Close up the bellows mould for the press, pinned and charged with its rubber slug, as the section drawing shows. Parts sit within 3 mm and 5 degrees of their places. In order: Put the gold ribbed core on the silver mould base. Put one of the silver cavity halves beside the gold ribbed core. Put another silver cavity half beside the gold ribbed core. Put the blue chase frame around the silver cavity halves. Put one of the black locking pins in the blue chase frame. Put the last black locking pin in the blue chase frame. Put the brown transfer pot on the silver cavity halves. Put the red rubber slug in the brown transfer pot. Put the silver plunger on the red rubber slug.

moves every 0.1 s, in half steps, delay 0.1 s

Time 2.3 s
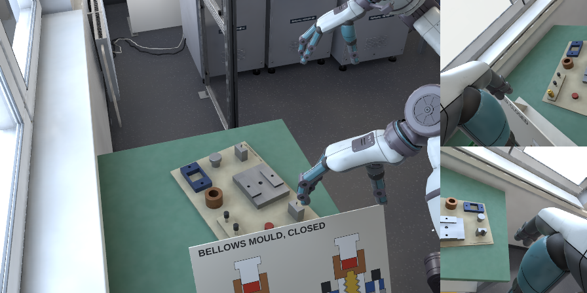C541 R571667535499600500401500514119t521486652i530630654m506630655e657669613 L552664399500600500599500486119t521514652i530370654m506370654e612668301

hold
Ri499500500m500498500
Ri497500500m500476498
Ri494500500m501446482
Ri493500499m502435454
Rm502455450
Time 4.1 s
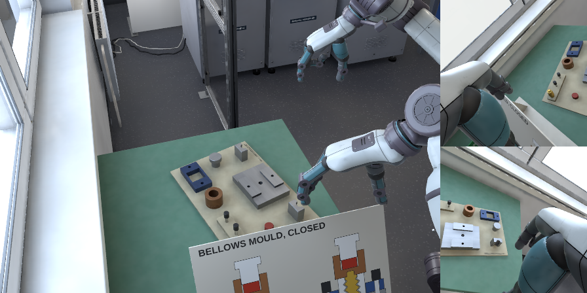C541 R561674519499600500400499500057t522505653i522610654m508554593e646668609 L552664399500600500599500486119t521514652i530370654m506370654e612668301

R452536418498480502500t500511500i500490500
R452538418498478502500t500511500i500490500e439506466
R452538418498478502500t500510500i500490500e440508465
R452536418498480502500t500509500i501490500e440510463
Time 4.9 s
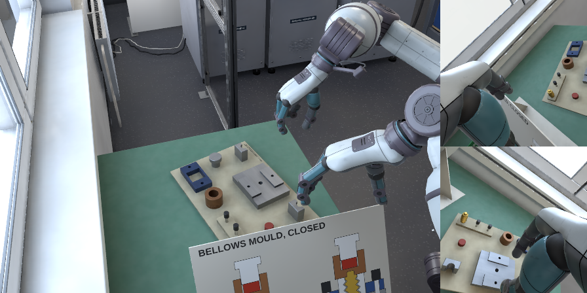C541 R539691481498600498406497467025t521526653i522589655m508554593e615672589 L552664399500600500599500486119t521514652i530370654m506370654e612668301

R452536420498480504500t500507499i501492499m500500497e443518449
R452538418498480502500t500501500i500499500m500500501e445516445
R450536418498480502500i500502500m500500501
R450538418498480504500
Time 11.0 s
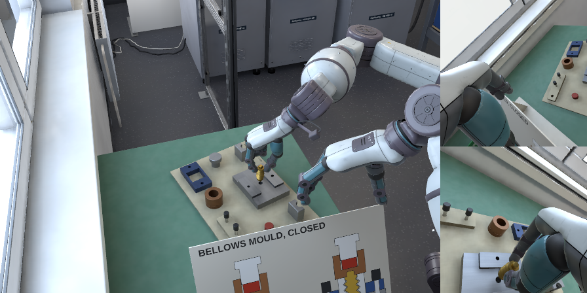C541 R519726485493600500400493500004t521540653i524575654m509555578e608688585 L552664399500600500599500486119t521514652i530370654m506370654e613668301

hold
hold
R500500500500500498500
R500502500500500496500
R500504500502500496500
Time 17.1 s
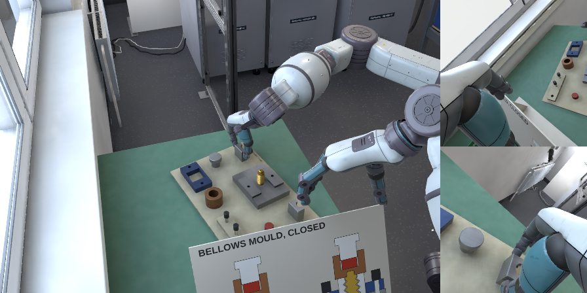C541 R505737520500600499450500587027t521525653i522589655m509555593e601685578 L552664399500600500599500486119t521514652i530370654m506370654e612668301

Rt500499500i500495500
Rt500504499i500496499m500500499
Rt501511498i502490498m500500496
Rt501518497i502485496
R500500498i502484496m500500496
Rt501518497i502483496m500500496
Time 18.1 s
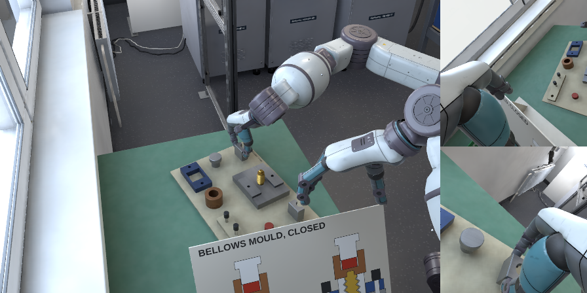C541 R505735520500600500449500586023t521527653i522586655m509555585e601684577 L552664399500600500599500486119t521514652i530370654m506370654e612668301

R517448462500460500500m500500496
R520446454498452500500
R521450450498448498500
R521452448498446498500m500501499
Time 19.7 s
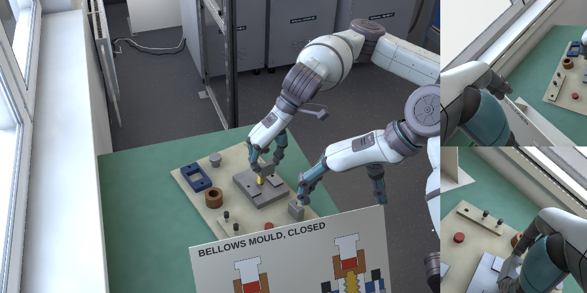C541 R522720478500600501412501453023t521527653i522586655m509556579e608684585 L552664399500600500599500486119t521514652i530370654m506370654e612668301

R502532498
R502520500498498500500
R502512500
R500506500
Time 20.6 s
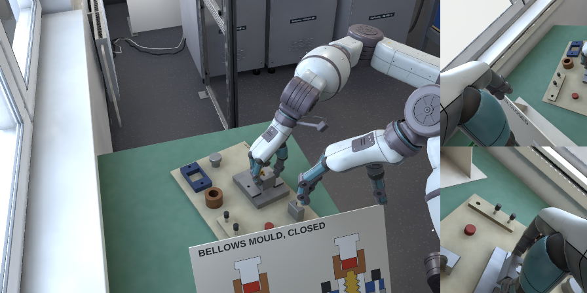C541 R523728477500600500413500450023t521527653i522586655m509556579e608688586 L552664399500600500599500486119t521514652i530370654m506370654e612668301

R497504506498502498500
R497504508
R497506506
R498508504500500498500
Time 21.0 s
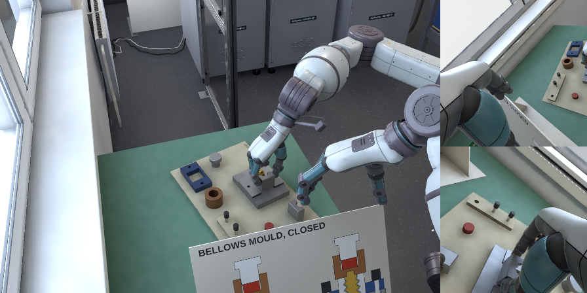C541 R522729479501600499413501451023t521527653i522586655m509556579e609689587 L552664399500600500599500486119t521514652i530370654m506370654e612668301

R498508502
R498508504
R497506506
R497502508
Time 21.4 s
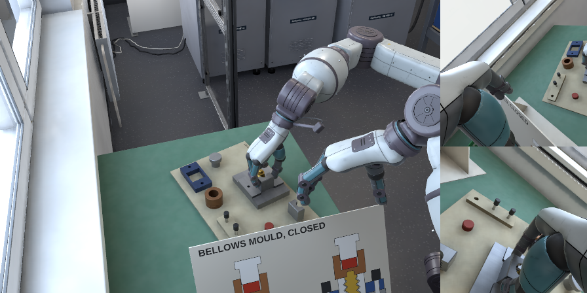C541 R522731479502600499413501451023t521527653i522586655m509556579e609690587 L552664399500600500599500486119t521514652i530370654m506370654e612668301

R495498511
R495498511
R495498509
R497498506
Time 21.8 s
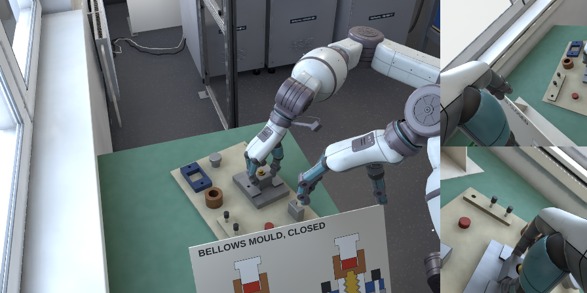C541 R520731482502600499413501451023t521527653i522586655m509556579e610690587 L552664399500600500599500486119t521514652i530370654m506370654e612668301

R498498504
hold
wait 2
R500496500t502515497i502485497
Rt501506499i501494499
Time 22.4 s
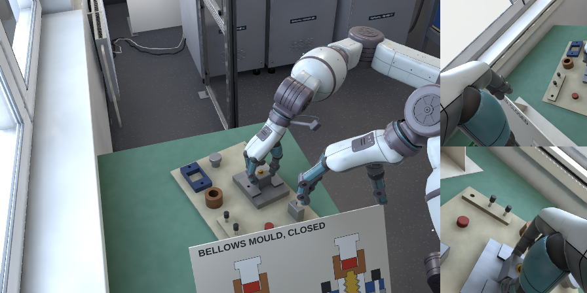C541 R520731482502600499413501451023t521527653i522586655m509556579e610690588 L552664399500600500599500486119t521514652i530370654m506370654e612668301

Rt500499500i500500499
Ri500501500
hold
Rt500499500i500501500
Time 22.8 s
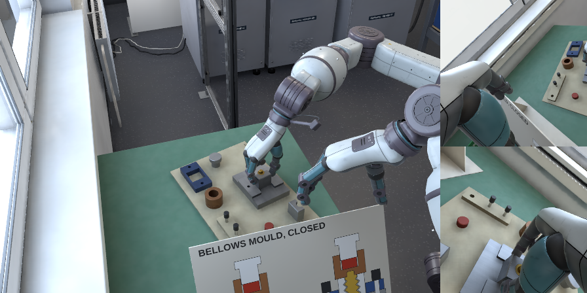C541 R520731482502600499413501451026t521525653i522588655m509556579e610690588 L552664399500600500599500486119t521514652i530370654m506370654e612668301

Rt500498500i500502500
Rt500494500i499506500m500499503
Rt500495500i499506500m500499507
R500498500t500498500m500500507
R500488500m500500508
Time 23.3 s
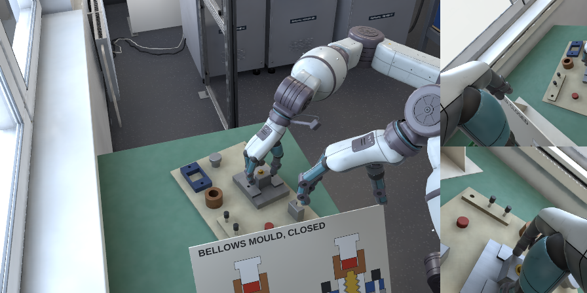C541 R520731482502600499413501451034t521520653i521594655m509555584e610690588 L552664399500600500599500486119t521514652i530370654m506370654e612668301

R500472500500502500500t501500500i500502500m500500507
R504454496500508500500t500497500i500504500
R511448487500520502500t500497500
R522460474502540502500t500498500i500502500m500500501e488456483
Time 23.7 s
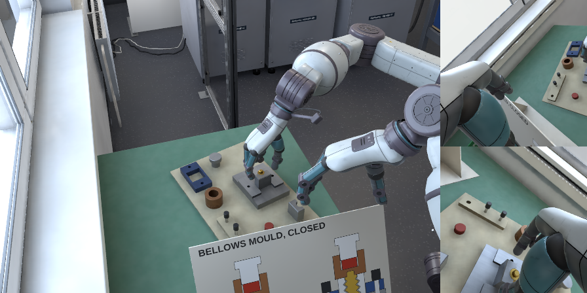C541 R521723482502600499411501455037t521519653i521597655m509555592e610687587 L552664399500600500599500486119t521514652i530370654m506370654e612668301

R531478463502554500500
R534490459502562500500
R536502458504564500500
R534506457504564500500
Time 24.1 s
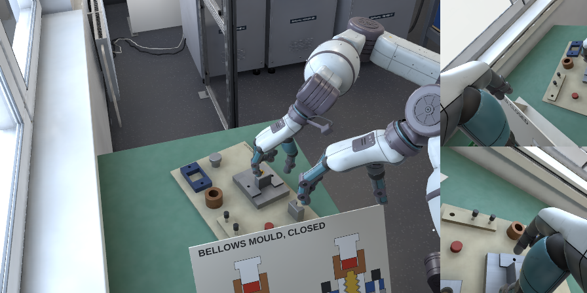C541 R527719474501600499400501495038t521518653i521598655m509555592e605679581 L552664399500600500599500486119t521514652i530370654m506370654e612668301

R534510457504564500500
R536514458504564502500e448468420
R534518459504562502500e458446416
R530518461504556500500e468428415
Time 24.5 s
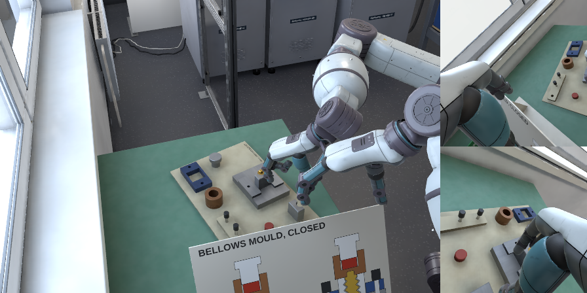C541 R536722464500600499412500547038t521518653i521598655m509555592e593670563 L552664399500600500599500486119t521514652i530370654m506370654e612668301

R527518467504550498500e477430422
R522518476502540498500e486440433
R516516482502530500500e491454449
R511514489502520500500e494468460
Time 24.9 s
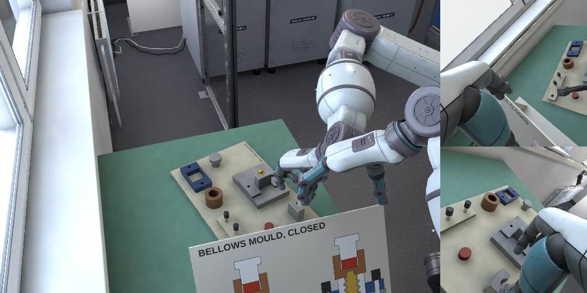C541 R540725459500600500429500570038t521518653i521598655m509555592e590660551 L552664398500600500599500486119t521514652i530370654m506370654e612668301

R507510493502512500500e498476474
R504508496e501482486
R502506498500502498500e503482492
hold
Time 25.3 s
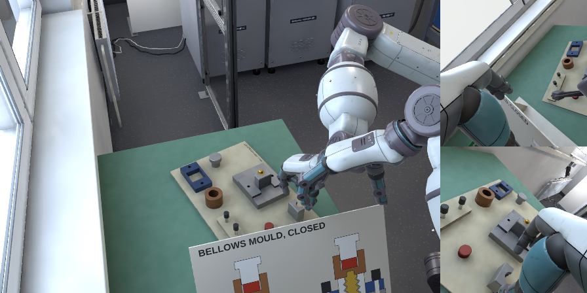C541 R542728457500600500435500576038t521518653i521598655m509555592e590653545 L552664399500600500599500486119t521514652i530370654m506370654e612668301

hold
hold
R498510502
R500520502
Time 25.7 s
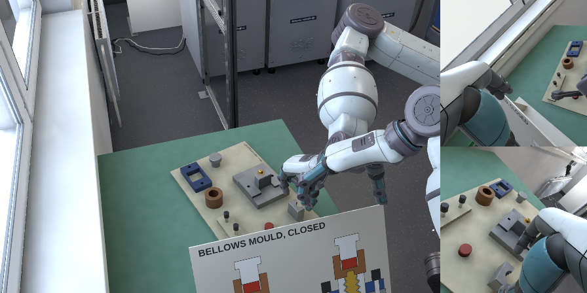C541 R542728457500600500435500576038t521518653i521598655m509555592e590653545 L552664399500600500599500486119t521514652i530370654m506370654e613668301

R500530502500498500500
R500536500
R500532500
R500520500t500502500i500498500
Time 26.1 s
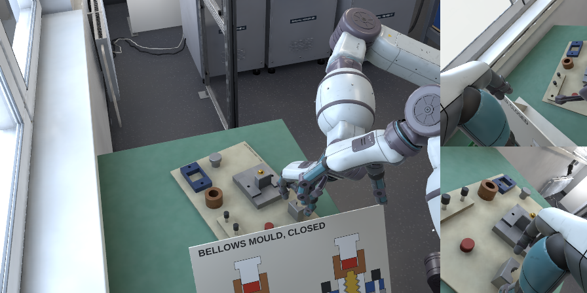C541 R541735458500600500434500575038t521518653i521598655m509555592e588657545 L552664399500600500599500486119t521514652i530370654m506370654e613668301

R502512500t500506500i500495500
R502508500i500495500
Rt500504500i500495500
Rt500504500i501495500
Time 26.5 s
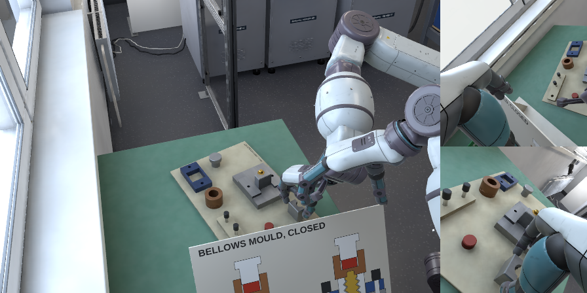C541 R542737458500600500434500575031t521523653i521594655m509555592e588658545 L552664399500600500599500486119t521514652i530370654m506370654e613668301

Rt500504500i501495500
Rt500499500i500495500
Ri500495500
Ri500498500
Rt501508499i501494499m500500499
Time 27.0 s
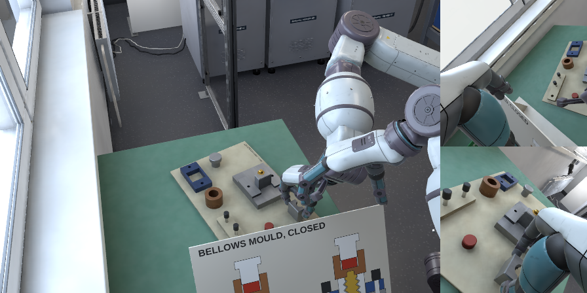C541 R542737458500600500434500575028t521523653i522587655m509555592e588658545 L552664399500600500599500486119t521514652i530370654m506370654e613668301

Rt501515497i502488497m500499496
Rt501520497i502483496
R500498500t501518497m500500496
R498490502500502500500t502518497i503483496m500500496
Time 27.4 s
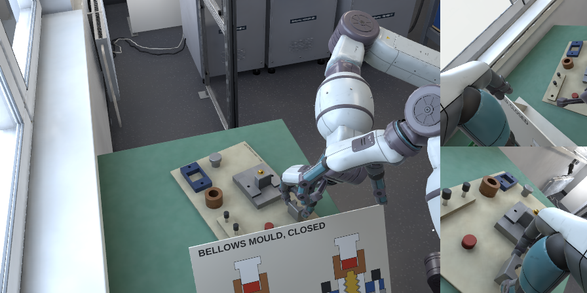C541 R542737458500600500434500575024t521526653i522586654m509554589e588658545 L552664399500600500599500486119t521514652i530370654m506370654e612668301

R496480504500504500500m500500496
R491468511500516500500m500500496
R484456522500528500500e507474493
R475450531500540500500m500500496e515448485
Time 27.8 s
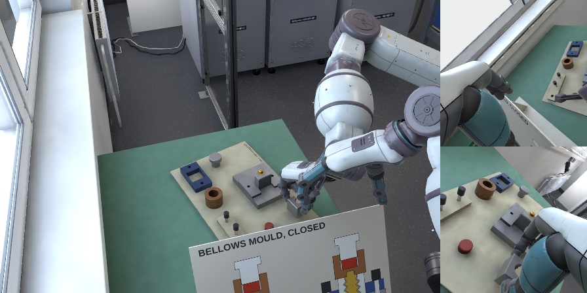C541 R541734459500600500439500579024t521526653i523586655m509554584e588656545 L552664399500600500599500486119t521514652i530370654m506370654e612668301

R469448537500548502500e514446479
R468448541500552500500e510460481
R466452543500554500500m500501498e512456475
R466456545502556500500e507464471
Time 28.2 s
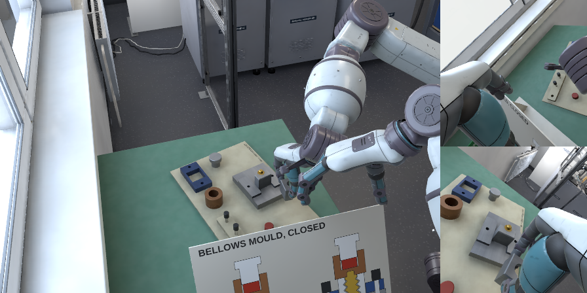C541 R535723467500600499469501595024t521526653i523586655m509554580e591647542 L552664399500600500599500486119t521514652i530370654m506370654e612668301

R466458543502558500500e504476474
R464464546502558500500e505470469
R462470546502558500500e503476470
R464476546500558500500e494498478
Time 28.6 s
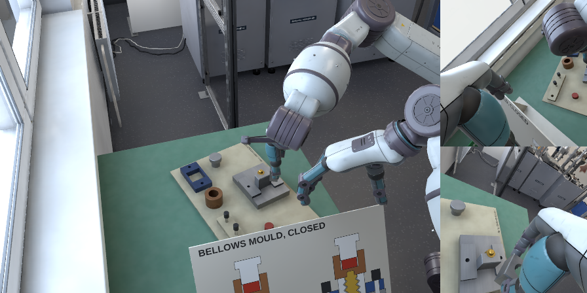C541 R527714477500600499512501599024t521526653i523586655m509555579e593640536 L552664399500600500599500486119t521514652i530370654m506370654e612668301

R464488548500560500500e489516489
R464504548502558500500e487518485
R466520543502554500500e484518479
R473538535502544500500e483528488
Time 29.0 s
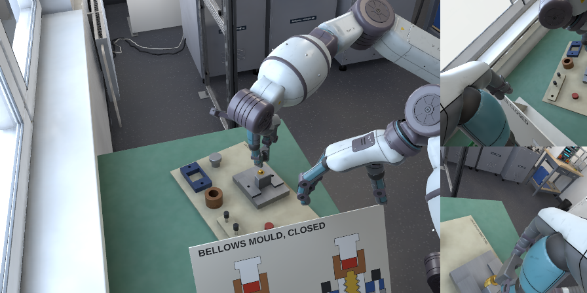C541 R519712487500600499555501584024t521526653i523586655m509555579e591641532 L552664399500600500599500486119t521514652i530370654m506370654e612668301

R482550524500532500500e482534496
R489552515500518502500t503518497m500501500
R495544509500508502500
R500530504
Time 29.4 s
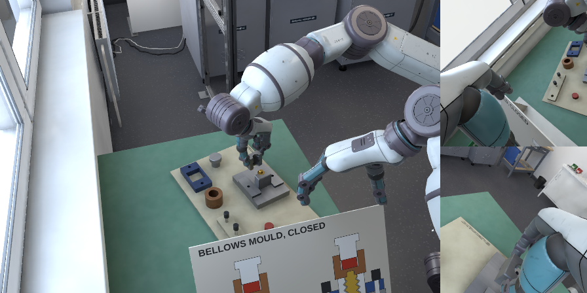C541 R514723493499600499575501567024t521526653i523586655m509556579e587649531 L552664399500600500599500486119t521514652i530370654m506370654e612668301

R502518500500502500500
R500510500
R500506500
hold
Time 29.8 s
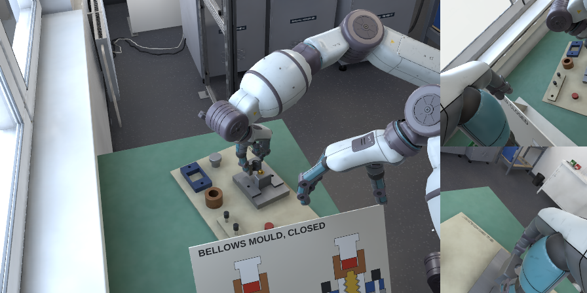C541 R515727493500600499576501565024t521526653i523586655m509556579e586651532 L552664399500600500599500486119t521514652i530370654m506370654e612668301

R500498500
hold
hold
hold
R502500496
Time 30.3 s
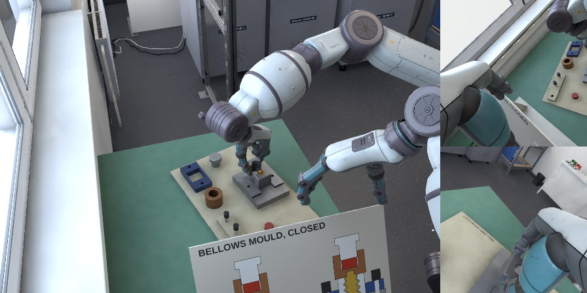C541 R514728493499600499576501566024t521526653i523586655m509556579e586651532 L552664399500600500599500486119t521514652i530370654m506370654e612668301

R505500493502502502500
R507500491502504502500
R507500491500504502500
R505504491500504500500t503518496i501483496
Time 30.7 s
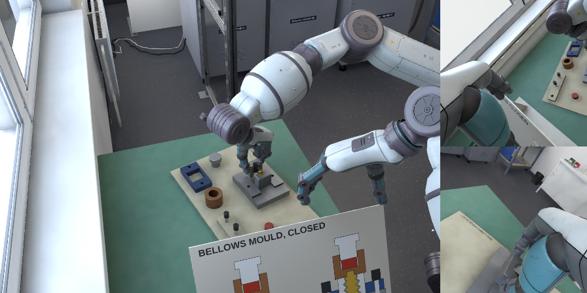C541 R516728491498600500577501564024t521526653i523586655m509556579e586651531 L552664399500600500599500486119t521514652i530370654m506370654e612668301

R505504493500504500500
R504506496
R504508498
R504508496
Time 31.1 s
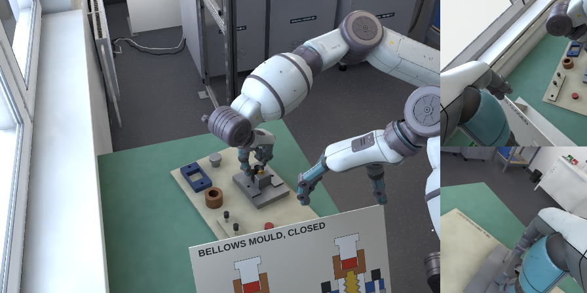C541 R516730490498600500578501563024t522527653i522586655m509556579e586652531 L552664399500600500599500486119t521514652i530370654m506370654e612668301

R503508494
R503504492
R505500491
R507498491
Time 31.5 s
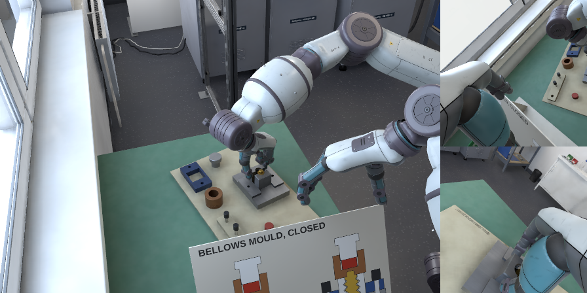C541 R517731489498600500578501563024t522527653i522586655m509556579e585652531 L552664399500600500599500486119t521514652i530370654m506370654e612668301

R507498491
R505498491
R503498494
R502498496
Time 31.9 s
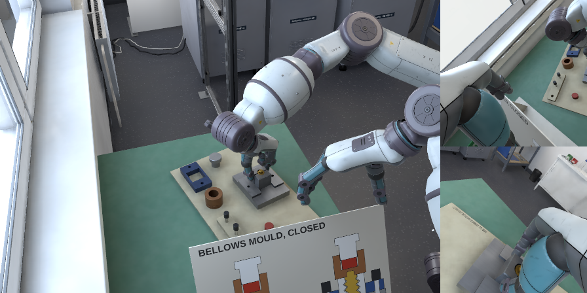C541 R518731487498600500578501563024t522527653i522586655m509556579e586652531 L552664399500600500599500486119t521514652i530370654m506370654e612668301

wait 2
Rt501516497i502484496
Rt501507499i501493499
Rt500499500i500501500
hold
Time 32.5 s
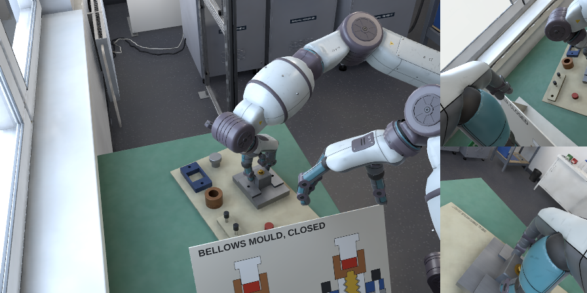C541 R518731487498600500578501563026t522526653i522587655m509556579e585652530 L552664399500600500599500486119t521514652i530370654m506370654e612668301

hold
R500498500t500499500i500501500
Rt500498500
Rt500495500i499506500m500499502
Rt500495500i499507500m500499507
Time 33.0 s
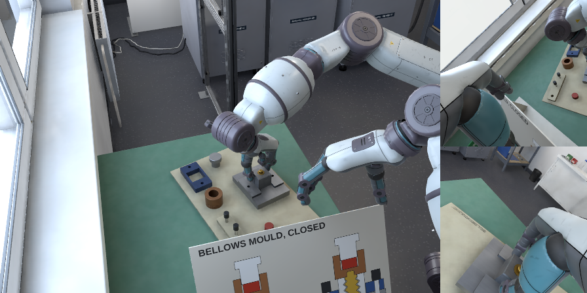C541 R518731487498600500578501563030t522522653i522590655m509556579e585652530 L552664399500600500599500486119t521514652i530370654m506370654e612668301

R500494500t499498500m500498509
R500484500t499502500i500499500m500499509
R498466500500496500500t500499500i500501500m499500506
R494450501500490500500t500495500i500505500m499501504e509472491
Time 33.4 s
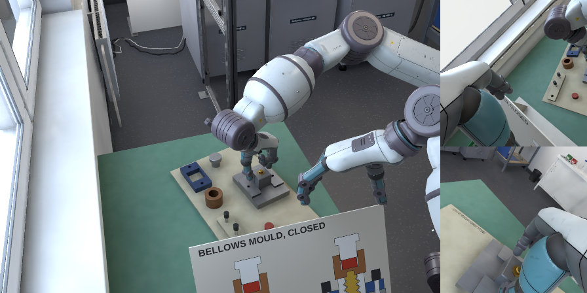C541 R518729487498600500578501563033t521521653i521594655m509554590e586651530 L552664399500600500599500486119t521514652i530370654m506370654e612668301

R484452503502474500500t500491500i500509500e511470487
R472466507502452500500t500491500i500509500e507476487
R463480508500438500500m500500501e508482497
R459490508500432500500e508484503
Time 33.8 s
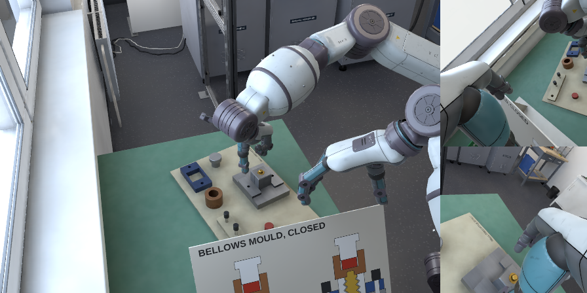C541 R513719488499600500553501585048t521511654i521605655m508555592e588645528 L552664399500600500599500486119t521514652i530370654m506370654e613668301

R459500508502430500500e509486507
R459502508502430502500e514484519
R459504508500430502500e515486529
R459506508500430502500
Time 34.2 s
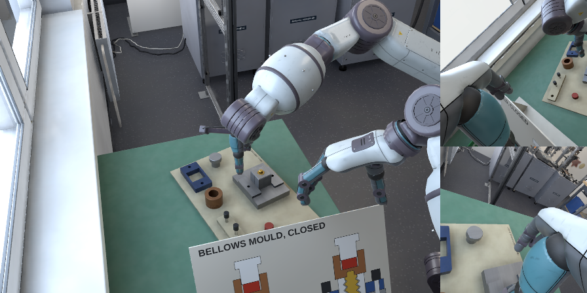C541 R505719490500600500510500599049t522510654i521605655m508555593e589643530 L552664399500600500599500486119t521514652i530370654m506370654e612668301

R461508508500430502500
R461512508498430502500e510524565
R459512508498430502500e511532571
R459516510498430502500
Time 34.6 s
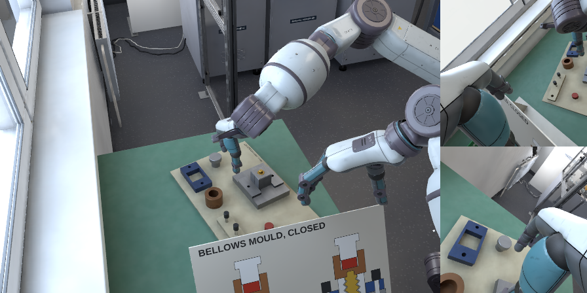C541 R496721491500600500459500591049t522510654i521605655m508555593e592644539 L552664398500600500599500486119t521514652i530370654m506370654e612668301

R461514508498430502500
R461516508498430502500
R459516510498430502500
R459518510496430500500
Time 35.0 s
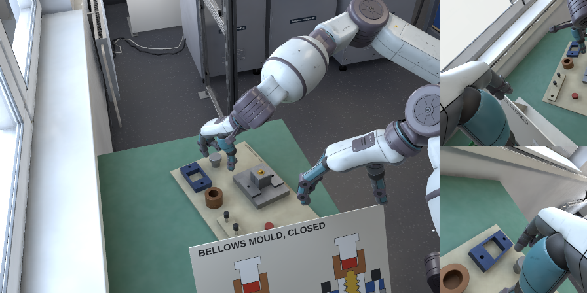C541 R486724493500600501415499553049t522510654i521605655m508555593e595651554 L552664399500600500599500486119t521514652i530370654m506370654e613668301

R459522510496432500500e510538547
R461524510496432502500
R463522508496436502500
R465522507496442502500
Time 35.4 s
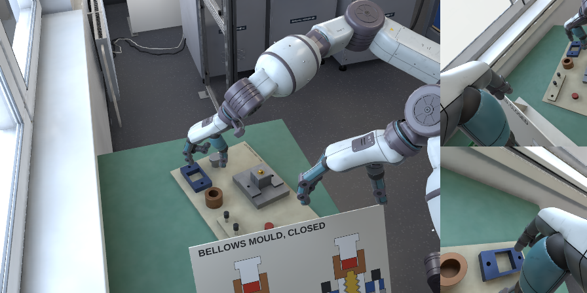C541 R478727495500600501401500510049t522510654i521605655m508555593e596657560 L552664399500600500599500486119t521514652i530370654m506370654e612668301

R471522507496450500500
R476522506496460500500
R482518504498472502500
R490516503498482502500
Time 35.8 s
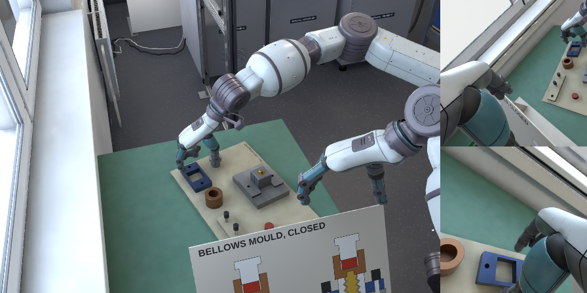C541 R472732496500600500403500474049t521510654i521605655m508555593e594670564 L552664399500600500599500486119t521514652i530370654m506370654e612668301

R496510500498490500500
R498510502
hold
R498502500500500500500
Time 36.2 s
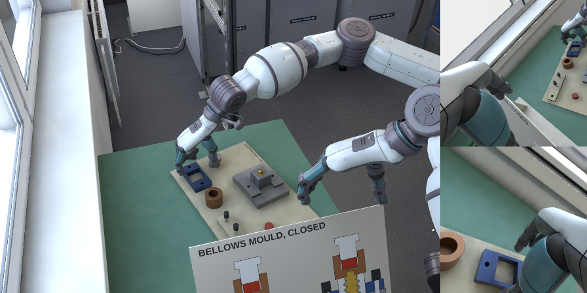C541 R471734497500600500405500470049t522510654i521605655m508555593e594672564 L552664399500600500599500486119t521514652i530370654m506370654e612668301

hold
hold
hold
R498506500
R494514499
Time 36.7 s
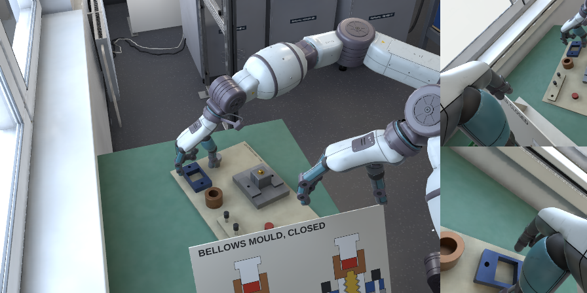C541 R471734497500600500405500470049t522510654i521605655m508555593e593673564 L552664399500600500599500486119t521514652i530370654m506370654e612668301

R494524499500498500500
R496528498
R498524500
R500514500t500502500
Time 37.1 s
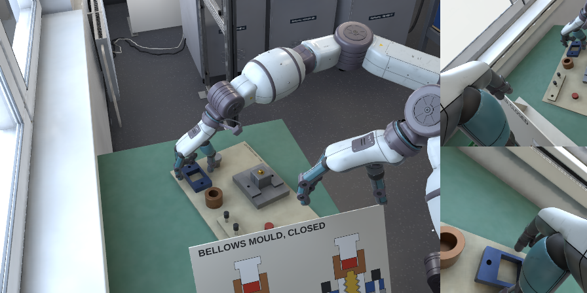C541 R470739496500600500405500469049t522510654i521605655m508555593e593675563 L552664399500600500599500486119t521514652i530370654m506370654e612668301

R500508500t500505500i500497500
R500506500t500505500
Rt500504500i500496500
Rt500504500i500496500
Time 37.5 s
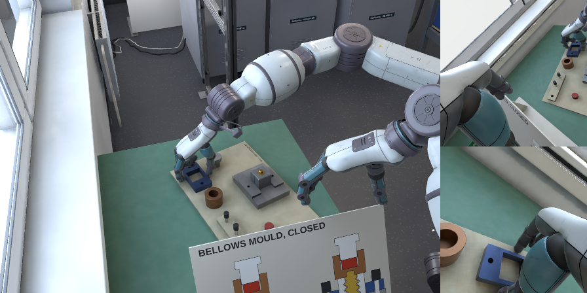C541 R470741496500600500405500469044t521515654i521603655m508555593e592676563 L552664399500600500599500486119t521514652i530370654m506370654e612668301

Ri500496500
Rt500503500i500495500
Rt500504500i500495500
Ri500494500
